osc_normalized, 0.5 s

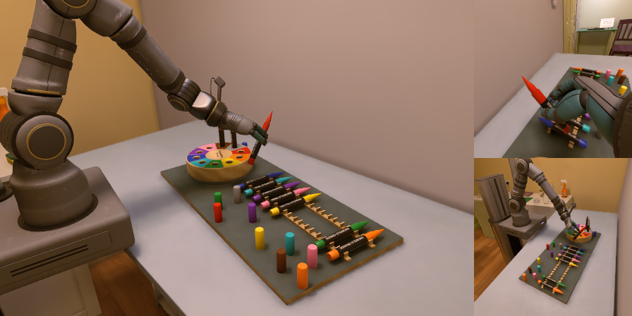R 542 -12 144, 72 19 -67, 16 -98 -10, 11, tips 13 27 105, 18 50 106, 3 51 105. Base. Camera 63 -745 474, 44 80 -40, 86 -51 -7

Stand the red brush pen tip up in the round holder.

[0.025, 0.494, 0.025, 0.012, -0.569, 0.019, 1.00, 0.000, 0.000, 0.000, 0.000, 0.000, 0.000, 0.000, 0.000, 0.000, 0.000, 0.000, 0.000]
